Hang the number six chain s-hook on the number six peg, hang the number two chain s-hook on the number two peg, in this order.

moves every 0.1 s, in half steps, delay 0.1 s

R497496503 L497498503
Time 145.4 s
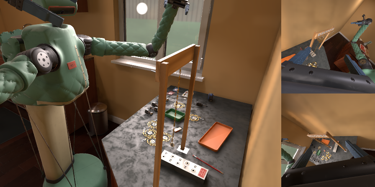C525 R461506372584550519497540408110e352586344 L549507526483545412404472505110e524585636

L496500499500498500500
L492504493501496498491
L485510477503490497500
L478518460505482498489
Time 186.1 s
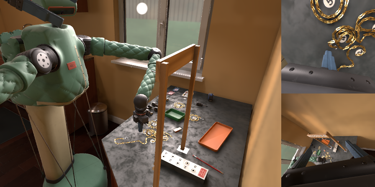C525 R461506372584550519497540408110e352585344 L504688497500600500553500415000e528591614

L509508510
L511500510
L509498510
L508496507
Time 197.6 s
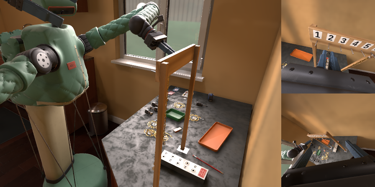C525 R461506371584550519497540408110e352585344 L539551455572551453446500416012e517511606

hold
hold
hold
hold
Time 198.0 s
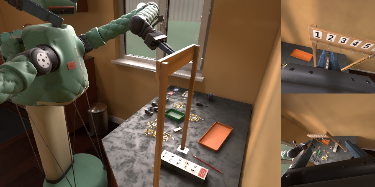C525 R461506371584550519497540408110e352585344 L539551455572551453446500416012e517511606

hold
hold
hold
hold
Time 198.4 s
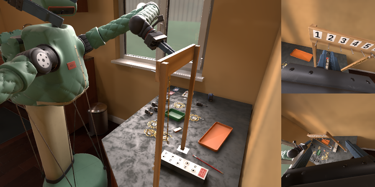C525 R461506371584550519497540408110e352585344 L539551455572551453446500416012e517511606

hold
hold
hold
hold
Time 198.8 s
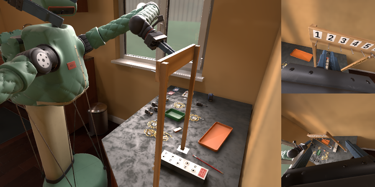C525 R461506371584550519497540408110e352585344 L539551455572551453446500416012e517511606

hold
hold
hold
hold
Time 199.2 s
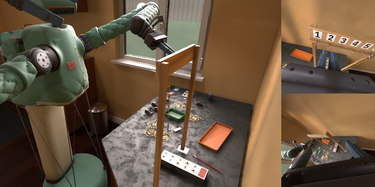C525 R461506371584550519497540408110e352585344 L539551455572551453446500416012e517511606

hold
hold
hold
hold
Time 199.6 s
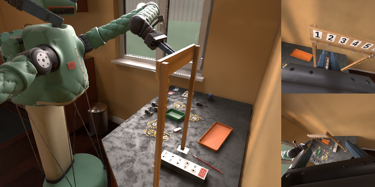C525 R461506371584550519497540408110e352585344 L539551455572551453446500416012e517511606

hold
hold
hold
hold
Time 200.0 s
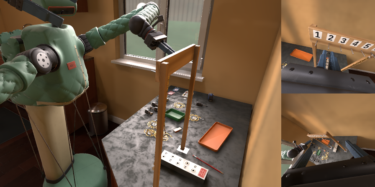C525 R461506371584550519497540408110e352585344 L539551455572551453446500416012e517511606

hold
hold
hold
hold
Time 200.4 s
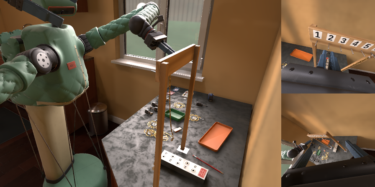C525 R461506371584550519497540408110e352585344 L539551455572551453446500416012e517511606

hold
hold
hold
hold
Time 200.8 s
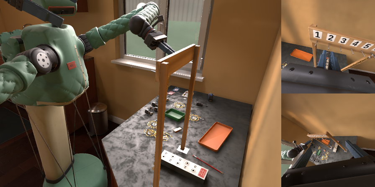C525 R461506371584550519497540408110e352585344 L539551455572551453446500416012e517511606

hold
hold
hold
hold
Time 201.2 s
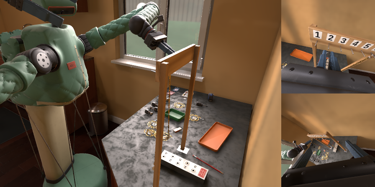C525 R461506371584550519497540408110e352585344 L539551455572551453446500416012e517511606

hold
hold
hold
L501498503
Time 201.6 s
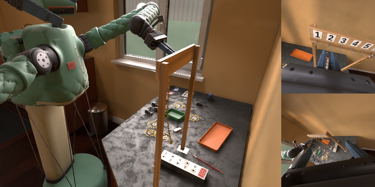C525 R461506371584550519497540408110e352585344 L539551455572551453446500416012e517511606

L504498500
L513500494
L519500490
L521500491
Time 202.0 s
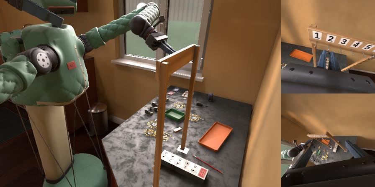C525 R461506372584550519497540408110e352585344 L541552454572551453446500416012e518512605

L518500492
L518498492e504508478
L515498493e504506478
L510500495
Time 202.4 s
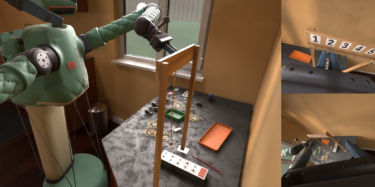C525 R461506371584550519497540408110e352585344 L546552451572551453446500416012e518512603

L505502498
hold
L499498502
hold
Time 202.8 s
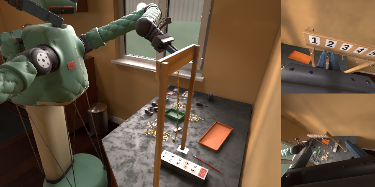C525 R461506371584550519497540408110e352585344 L547553450572551453446500416012e519513602

hold
hold
hold
hold
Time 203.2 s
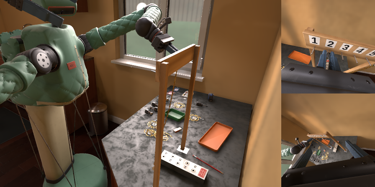C525 R461506372584550519497540408110e352585344 L547553450572551453446500416012e519513602

hold
hold
hold
hold
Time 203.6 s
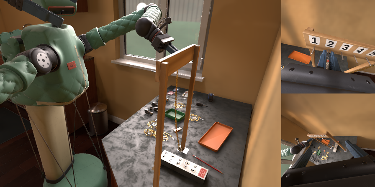C525 R461506371584550519497540408110e352585344 L547553450573551453446500416012e519513602

hold
hold
hold
hold
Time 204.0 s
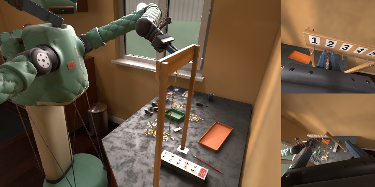C525 R461506371584550519497540408110e352585344 L547553450573551453446500416012e519513602

hold
hold
hold
hold
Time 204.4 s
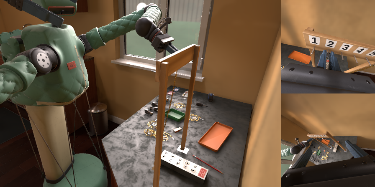C525 R461506371584550519497540408110e352585344 L547553450573551453446500416012e519513602

hold
hold
hold
hold
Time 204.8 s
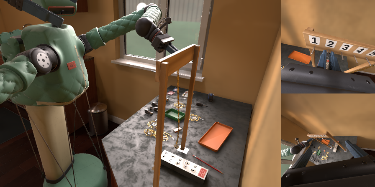C525 R461506371584550519497540408110e352585344 L547553450573551453446500416012e519513602

hold
hold
hold
hold
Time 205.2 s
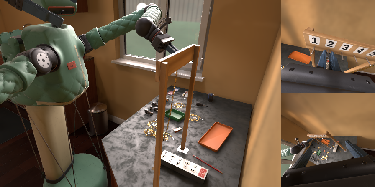C525 R461506371584550519497540408110e352585344 L547553450573551453446500416012e519513602

hold
hold
hold
hold
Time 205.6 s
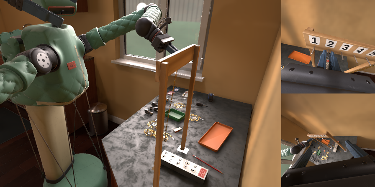C525 R461506371584550519497540408110e352585344 L547553450573551453446500416012e519513602

hold
hold
hold
hold
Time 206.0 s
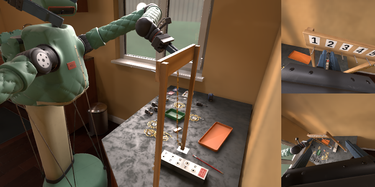C525 R461506371584550519497540408110e352585344 L547553450573551453446500416012e519513602

hold
hold
hold
hold
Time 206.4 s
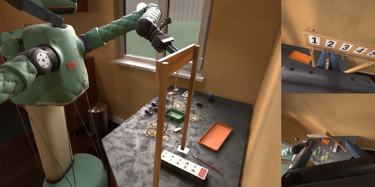C525 R461506371584550519497540408110e352585344 L547553450573551453446500416012e519513602

hold
hold
hold
hold
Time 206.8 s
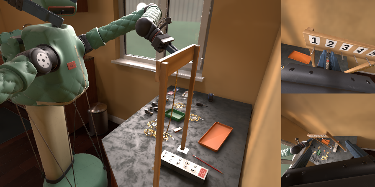C525 R461506371584550519497540408110e352585344 L547553450573551453446500416012e519513602

hold
hold
hold
hold
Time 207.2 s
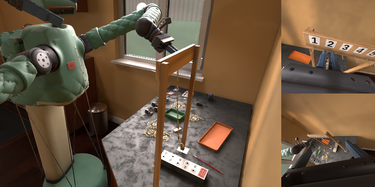C525 R461506371584550519497540408110e352585344 L547553450573551453446500416012e519513602

hold
hold
hold
hold
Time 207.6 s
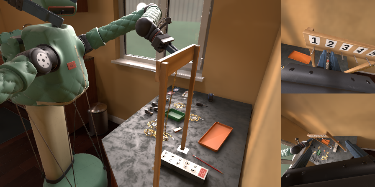C525 R461506371584550519497540408110e352585344 L547553450573551453446500416012e519513602

hold
hold
hold
hold
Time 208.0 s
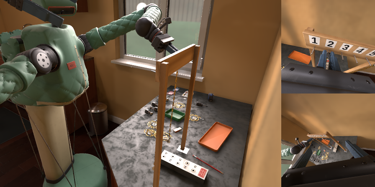C525 R461506371584550519497540408110e352585344 L547553450573551453446500416012e519513602

hold
hold
hold
L499496504500500500518
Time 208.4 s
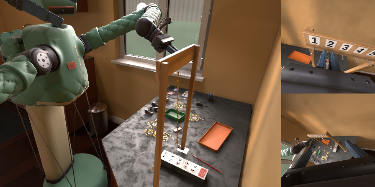C525 R461506371584550519497540408110e352585344 L547553450573551453446500416012e519513602

hold
hold
hold
hold
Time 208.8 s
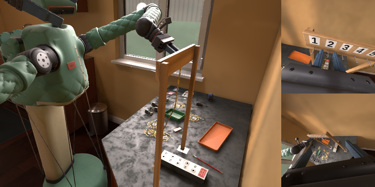C525 R461506371584550519497540408110e352585344 L547553450572551453446500416030e519513602

L491496507
L483494513
L468490522
L452486533e494490511
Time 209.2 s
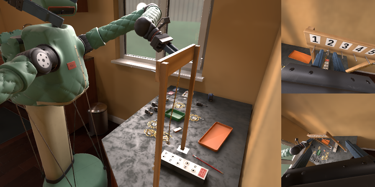C525 R461506371584550519497540408110e352585344 L544552452572551453446500416030e518512604

L437482543e491484518
L427480548e490482522
L421480552e489482524
L419480553500500500500e487480523
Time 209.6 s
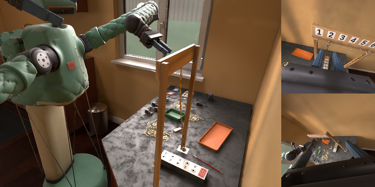C525 R461506372584550519497540408110e352585344 L530549461573550453446500416030e515508611

L419476553e485476522
L416476554e484476522
L423476553e482478519
L433480544e486482514
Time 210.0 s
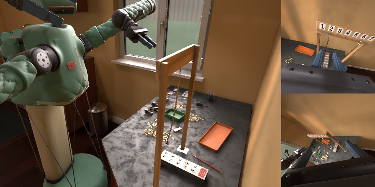C525 R461506372584550519497540408110e352585344 L514545472573550453446500416030e511502617

L452484531e491486507
L471490521
L485494512
hold
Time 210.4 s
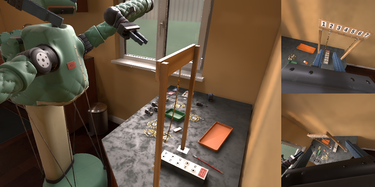C525 R461506372584550519497540408110e352585344 L507543476573550453446500416030e509500620

hold
hold
hold
hold
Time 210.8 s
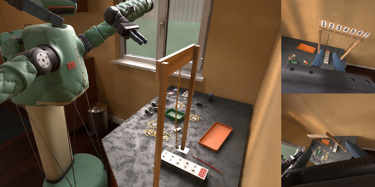C525 R461506371584550519497540408110e352585344 L507543476573550453446500416030e509499620

hold
L499498504
hold
hold
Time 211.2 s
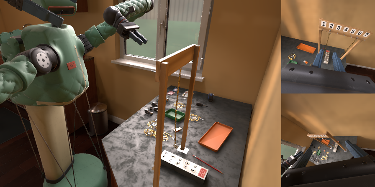C525 R461506372584550519497540408110e352585344 L507543476573550453446500416030e509499620

hold
hold
hold
hold
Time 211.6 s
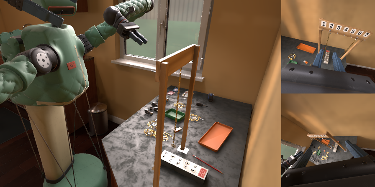C525 R461506371584550519497540408110e352585344 L507543476573550453446500416030e509499620

hold
hold
hold
hold
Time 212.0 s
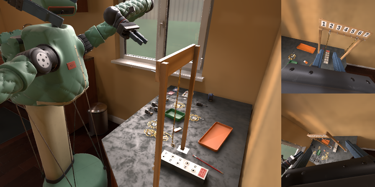C525 R461506371584550519497540408110e352585344 L507543476573550453446500416030e509499620

hold
hold
hold
hold
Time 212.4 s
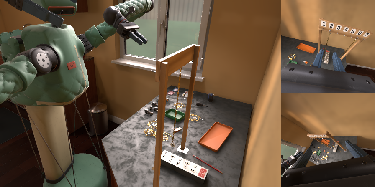C525 R461506371584550519497540408110e352585344 L507543476573550453446500416030e509499620

hold
hold
hold
hold
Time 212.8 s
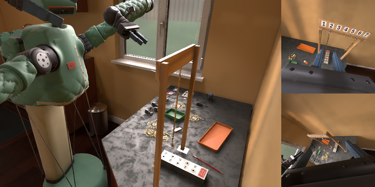C525 R461506371584550519497540408110e352585344 L507543476573550453446500416030e509499620

hold
hold
hold
hold
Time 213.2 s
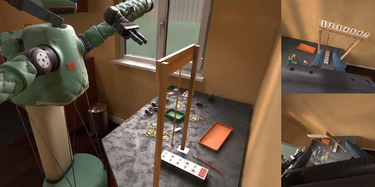C525 R461506371584550519497540408110e352585344 L507543476573550453446500416030e509499620

done
